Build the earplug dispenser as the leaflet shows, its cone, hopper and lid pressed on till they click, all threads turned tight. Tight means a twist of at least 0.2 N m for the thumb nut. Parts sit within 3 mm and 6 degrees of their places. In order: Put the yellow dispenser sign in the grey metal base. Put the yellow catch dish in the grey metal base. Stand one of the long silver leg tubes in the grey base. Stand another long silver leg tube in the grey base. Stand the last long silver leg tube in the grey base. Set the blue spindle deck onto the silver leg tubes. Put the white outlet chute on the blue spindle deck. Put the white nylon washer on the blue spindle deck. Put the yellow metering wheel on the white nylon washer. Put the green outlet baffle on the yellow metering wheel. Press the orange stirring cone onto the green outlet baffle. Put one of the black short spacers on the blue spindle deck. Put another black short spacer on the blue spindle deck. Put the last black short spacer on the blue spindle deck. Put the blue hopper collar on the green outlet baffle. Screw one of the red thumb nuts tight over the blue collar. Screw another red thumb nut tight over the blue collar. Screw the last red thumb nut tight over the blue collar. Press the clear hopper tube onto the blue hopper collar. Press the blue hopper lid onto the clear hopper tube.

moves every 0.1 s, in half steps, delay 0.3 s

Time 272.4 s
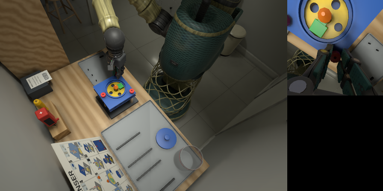C562 R483678376500600500427501569022e449588488

R504498498502608500500
R504498498502608500500e569444487
R504498498504610500500
R504498498504610500500
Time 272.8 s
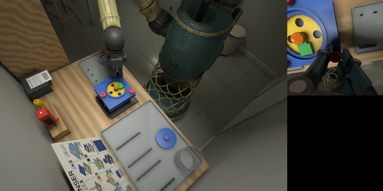C562 R483678376500600499502501600022e463576487

R504498498504608500500
R504498498504608500500
R504498498502568500510
R504498498502480500500
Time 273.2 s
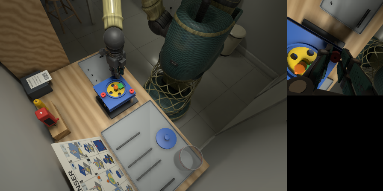C562 R483678376500600499576500566022e481563483

R504498498502414498500
R498502500500392498500
R498500500498390500500
R502498500498390500500
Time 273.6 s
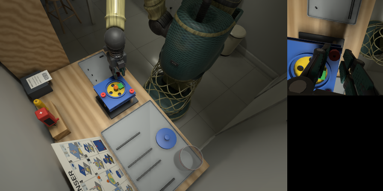C562 R483677376500600500574499567032e481563482

R502500500500390500500
R498502500500392498500
R500502500500392498500
R502500500498392500500
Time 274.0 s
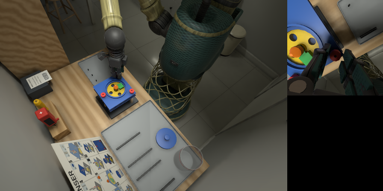C562 R483677376500600500499500600032e462576487

R502500498498392500500
R500500498500390500500
R500500500500390498500
R500500500500392498500
